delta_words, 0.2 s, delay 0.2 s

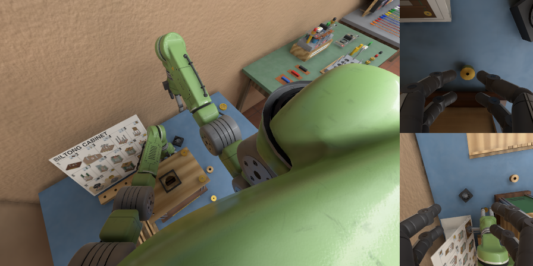R -89 554 458, 0 100 0, 48 -1 -88, 72, tips 18 -44 147, 18 44 146, -18 43 147, -18 -44 146. L -171 866 291, 9 99 -14, 83 0 56, 28, tips 18 22 146, 18 -22 147, -18 -22 147, -18 22 146. Base. Camera 1672, 0 88 47, 100 0 0

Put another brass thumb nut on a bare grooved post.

R right 0 tipaway 0 open 1t500500500i500500500r500500500 L right 5 down 34 near 4 ccw 1 open 1t500500500i500500500m500500499r500500500 B500500500
